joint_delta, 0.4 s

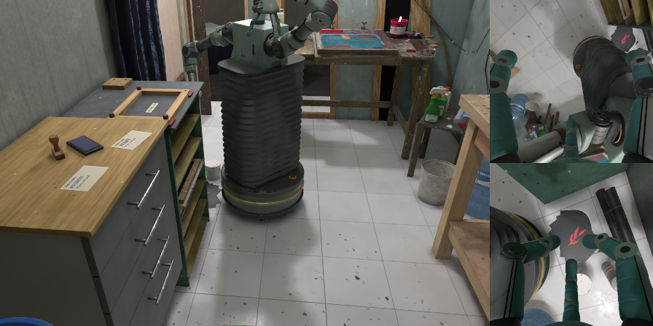R joints 39 65 -112 96 -26 -17 -129, 297 -356 486, 38 30 -88, -4 -94 -34, 35, tips 0 -25 147, 22 13 147, -22 13 146. L joints 170 59 -122 104 -117 164 -75, 273 358 1210, 0 0 -100, 68 -74 0, 142, tips 0 82 147, 71 -41 147, -71 -41 147. Torso joints 266. Base. Camera 1431 1683 1599, -52 -68 -51, -79 62 -2

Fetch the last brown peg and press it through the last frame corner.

R399465479471697281453500t500500500i500500500m500500500 B500500500
